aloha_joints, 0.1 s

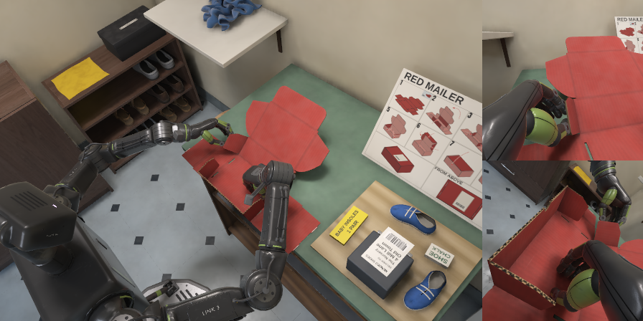R joints 75 24 -59 69 96 -84 -51, 547 -64 18, 1 1 -100, -3 100 1, 26, tips 15 26 124, 21 67 125, 4 68 125, -12 68 121, -28 71 110. L joints 53 47 -47 103 45 -44 65, 607 144 56, 33 -61 -72, -94 -13 -32, 7, tips 15 -41 121, 21 -62 123, 4 -64 124, -12 -67 122, -28 -69 109. Torso joints 240. Base. Camera 222 -609 1025, 30 54 -79, 74 -65 -17
[0.917, 0.813, -0.817, 1.800, 0.784, -0.762, 1.141, 0.07, 0.015, -0.041, 0.121, 0.021, -0.062, 0.123, 0.004, -0.064, 0.124, -0.012, -0.067, 0.122, -0.028, -0.069, 0.109, 1.307, 0.411, -1.023, 1.209, 1.678, -1.459, -0.889, 0.27, 0.015, 0.026, 0.124, 0.021, 0.067, 0.125, 0.004, 0.068, 0.125, -0.012, 0.068, 0.121, -0.028, 0.071, 0.110, 0.240, 0.000, 0.000, 0.000]

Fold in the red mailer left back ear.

[0.925, 0.736, -0.826, 1.872, 0.565, -0.905, 1.244, 0.00, 0.017, -0.054, 0.115, 0.021, -0.053, 0.122, 0.004, -0.059, 0.123, -0.012, -0.065, 0.122, -0.028, -0.066, 0.109, 1.288, 0.415, -1.027, 1.209, 1.675, -1.450, -0.897, 0.29, 0.017, 0.025, 0.125, 0.022, 0.069, 0.126, 0.004, 0.068, 0.125, -0.012, 0.068, 0.121, -0.028, 0.071, 0.110, 0.240, 0.000, 0.000, 0.001]
